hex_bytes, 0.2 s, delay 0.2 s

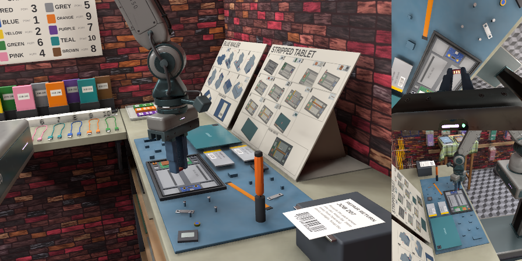R -60 299 777, 1 100 1, -62 2 -78, 18. Base. Camera 359, -2 28 96, 100 8 0

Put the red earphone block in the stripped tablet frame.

65467181E8107EC491DAB800800800
